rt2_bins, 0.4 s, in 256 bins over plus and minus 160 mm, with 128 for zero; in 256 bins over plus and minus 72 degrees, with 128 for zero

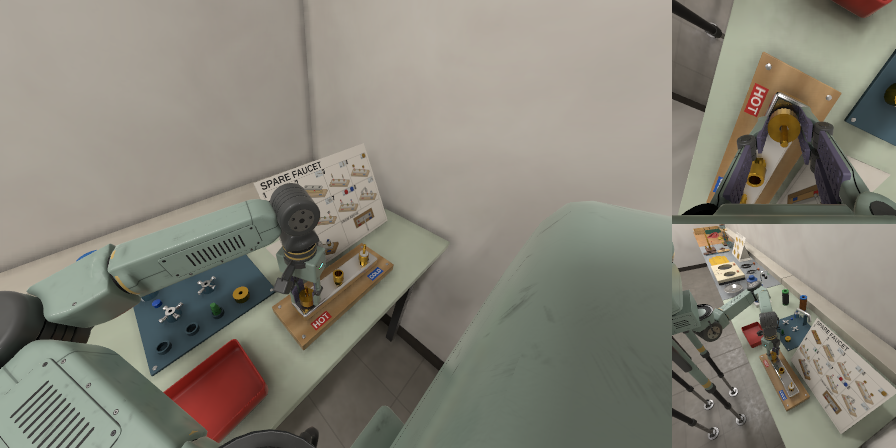R 489 -214 72, 0 0 -100, 90 44 0, 37. Base. Camera 219 -58 534, 57 -53 -63, -68 -74 0

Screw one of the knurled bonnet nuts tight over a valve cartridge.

0 127 128 128 128 128 128 136 128 128 128
